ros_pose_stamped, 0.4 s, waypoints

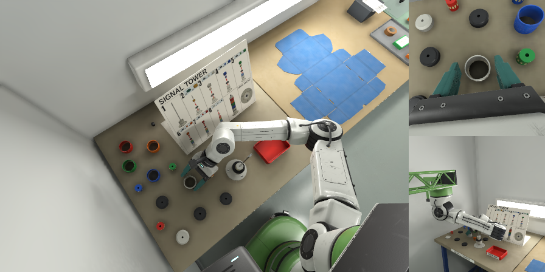R 699 92 42, 1 70 -71, 100 -1 0, 65. Base. Camera 602 138 860, 22 -25 -94, -70 -72 2
pose: {position: {x: 0.6986, y: 0.0918, z: 0.0422}, orientation: {x: -0.659, y: -0.648, z: -0.270, w: 0.269}}
gripper: {position: 0.0646}
base: {forward: 0.0000, left: 0.0000, turn_left: 0.000}

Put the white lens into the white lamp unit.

pose: {position: {x: 0.6993, y: 0.0988, z: 0.0294}, orientation: {x: -0.659, y: -0.649, z: -0.270, w: 0.268}}
